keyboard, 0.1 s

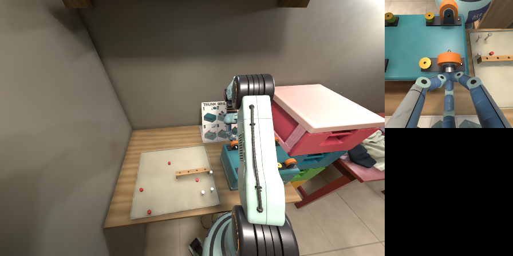R 236 562 497, 7 79 -61, -90 31 30, 0, tips 0 -6 146, 6 4 146, -6 4 147. Base. Camera 757, 0 69 72, 100 0 0

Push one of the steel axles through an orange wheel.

> r5 w3 thumb 0 -3 2 index 3 1 1 middle -3 2 2
